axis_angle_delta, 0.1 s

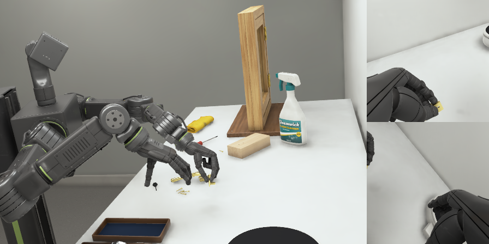R 419 -481 1033, 0 0 -100, 100 -9 0, 81, tips 13 -10 103, 18 89 104, 3 90 105, -11 90 102, -24 88 86. L 537 -281 931, 2 -38 -93, -99 9 -5, 0, tips 13 -33 104, 19 -45 105, 5 -44 105, -9 -34 48, -18 -35 43. Camera 435 -1454 1464, 4 96 -29, 99 -8 -13

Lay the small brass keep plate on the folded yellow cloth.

left position: 0.0 0.3 0.1; thumb: 0.1 -1.0 -0.3; index: -0.1 0.5 -0.2; middle: -0.1 0.6 -0.3; ring: 0.0 0.0 0.0; little: 0.0 0.0 0.0
